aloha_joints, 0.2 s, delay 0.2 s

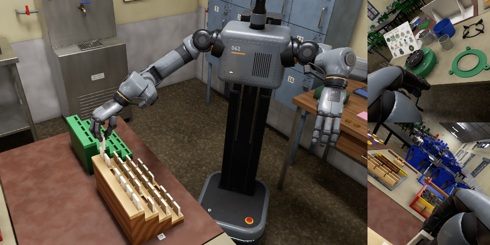R joints 24 51 -14 102 13 -82 60, 646 -429 268, 20 -14 -97, 77 -59 25, 1, tips 17 37 123, 24 56 124, 6 55 124, -13 41 58. L joints 27 82 -7 133 70 -84 51, 519 277 379, 0 0 -100, -100 0 0, 96, tips 17 13 122, 29 -106 123, 6 -107 125, -18 -107 121. Torso joints 712. Camera 1431 130 954, -79 -26 -56, -32 95 1
[0.467, 1.432, -0.121, 2.314, 1.213, -1.472, 0.890, 1.00, 0.017, 0.013, 0.122, 0.029, -0.106, 0.123, 0.006, -0.107, 0.125, -0.018, -0.107, 0.121, 0.414, 0.895, -0.250, 1.783, 0.230, -1.428, 1.052, 0.02, 0.017, 0.037, 0.123, 0.024, 0.056, 0.124, 0.006, 0.055, 0.124, -0.013, 0.041, 0.058, 0.712]

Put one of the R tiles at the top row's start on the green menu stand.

[0.468, 1.432, -0.121, 2.315, 1.213, -1.473, 0.891, 1.00, 0.017, 0.013, 0.122, 0.029, -0.106, 0.123, 0.006, -0.107, 0.125, -0.018, -0.107, 0.121, 0.125, 0.983, -0.001, 1.876, 0.353, -1.320, 0.946, 0.00, 0.022, 0.071, 0.105, 0.022, 0.037, 0.115, 0.006, 0.038, 0.115, -0.013, 0.041, 0.057, 0.712]
